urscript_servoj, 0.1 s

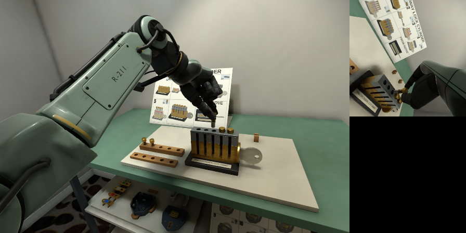R joints -22 -9 127 -24 -74 -15, 518 74 188, 26 -45 -86, 91 41 7, 4, tips 19 40 148, 21 72 150, 8 54 76, -14 51 67. Torso joints 772. Camera 155 -201 358, 58 73 -36, 75 -65 -10
servoj([-0.3860, -0.1553, 2.2206, -0.4136, -1.2894, -0.2547])
rq_move(247)
set_thumb([0.019, 0.040, 0.148])
set_index([0.021, 0.072, 0.150])
set_middle([0.008, 0.054, 0.076])
set_ring([-0.014, 0.051, 0.067])
set_torso([0.772])

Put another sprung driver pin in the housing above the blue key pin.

servoj([-0.3866, -0.1637, 2.2065, -0.4214, -1.2660, -0.2452])
rq_move(255)
set_thumb([0.021, 0.051, 0.145])
set_index([0.022, 0.063, 0.147])
set_middle([0.008, 0.053, 0.076])
set_ring([-0.013, 0.051, 0.068])
